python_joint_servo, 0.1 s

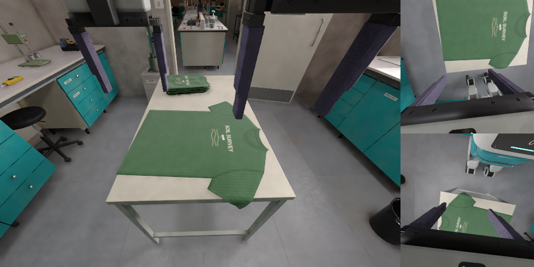R joints 148 35 -109 102 -41 98 -117, 343 -147 1232, 0 0 -100, 0 100 0, 128. L joints 133 19 -114 69 -50 98 -136, 496 130 1205, 0 0 -100, 0 -100 0, 128. Torso joints 387. Base. Head -3 43. Camera 153 -5 1361, 73 -4 -68, -6 -100 0
right.servo_j([2.587, 0.608, -1.894, 1.780, -0.722, 1.712, -2.047])
right.gripper.move(0.128)
left.servo_j([2.322, 0.334, -1.990, 1.211, -0.873, 1.711, -2.368])
left.gripper.move(0.128)
torso.move(0.387)
base.move(0.000, 0.000, 0.000)
head.move(-0.060, 0.754)

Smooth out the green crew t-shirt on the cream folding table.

right.servo_j([2.585, 0.607, -1.895, 1.777, -0.723, 1.713, -2.049])
left.servo_j([2.320, 0.332, -1.991, 1.206, -0.873, 1.712, -2.370])
base.move(0.004, 0.000, 0.001)
